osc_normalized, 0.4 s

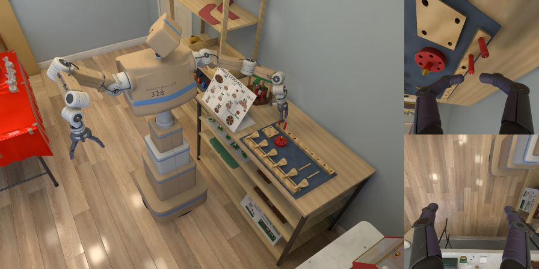R 288 -520 347, 0 0 -100, 0 100 0, 126, tips 0 -74 146, 0 74 147. L 417 688 107, 32 19 -93, -51 86 0, 26, tips 0 22 130, 0 -21 130. Base. Camera 1347 -523 1417, -59 36 -72, 51 86 2

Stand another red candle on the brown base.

[0.000, 0.000, 0.000, 0.000, 0.000, 0.000, -1.00, 0.000, 0.000, 0.000, 0.000, 0.000, 0.000, 0.057, 0.032, -0.153, 0.000, 0.000, 0.000, 0.68, 0.000, 0.001, 0.005, 0.000, -0.001, 0.005, 0.000, 0.000, 0.000]
